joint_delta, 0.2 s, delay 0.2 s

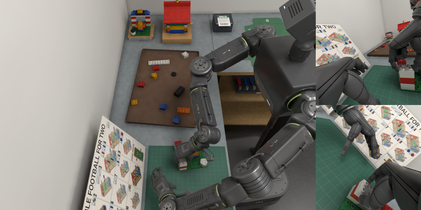R joints 79 -10 -100 77 43 -81 96, 499 167 64, 1 1 -100, 100 -2 1, 17, tips 12 19 104, 12 58 105, 6 38 52, -9 36 47, -18 35 43. L joints 89 35 -140 47 -161 -69 -85, 577 229 65, -28 -51 -81, -56 78 -30, 81, tips 13 10 103, 18 -89 104, 3 -90 105, -11 -90 102, -24 -88 86. Torso joints 679. Base. Camera 626 634 1093, -5 -61 -79, -99 14 -5

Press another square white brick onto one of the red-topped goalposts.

R532516491536528496514505t500496500i500505500m500500500r500499500l500500500 L505503499508499504500500t500500500i500500500 B500500500
